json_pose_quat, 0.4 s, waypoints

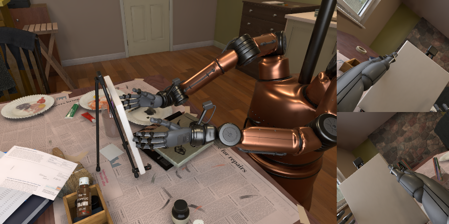R 749 -63 921, 60 80 8, 78 -60 15, 27, tips 58 74 73, 27 113 88, 6 114 99, -17 108 94. L 765 64 930, 46 -89 3, -88 -46 -7, 28, tips 57 -74 72, 28 -113 88, 6 -115 98, -17 -107 94. Camera 977 580 1315, -39 -76 -52, -88 47 -1
{"right": {"position": [0.749, -0.063, 0.921], "rotation": [0.276, -0.582, -0.349, -0.680], "gripper": 0.027, "thumb": [0.058, 0.074, 0.073], "index": [0.027, 0.113, 0.088], "middle": [0.006, 0.114, 0.099], "ring": [-0.017, 0.108, 0.094]}, "left": {"position": [0.765, 0.064, 0.930], "rotation": [0.351, 0.581, -0.381, 0.627], "gripper": 0.028, "thumb": [0.057, -0.074, 0.072], "index": [0.028, -0.113, 0.088], "middle": [0.006, -0.115, 0.098], "ring": [-0.017, -0.107, 0.094]}}

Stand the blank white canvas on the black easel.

{"right": {"position": [0.694, -0.077, 0.937], "rotation": [0.278, -0.581, -0.350, -0.680], "gripper": 0.030, "index": [0.027, 0.114, 0.088], "middle": [0.005, 0.121, 0.094], "ring": [-0.018, 0.114, 0.090]}, "left": {"position": [0.713, 0.087, 0.943], "rotation": [0.353, 0.580, -0.382, 0.627], "gripper": 0.031, "thumb": [0.058, -0.074, 0.072], "index": [0.028, -0.114, 0.088], "middle": [0.005, -0.121, 0.093], "ring": [-0.018, -0.114, 0.089]}}
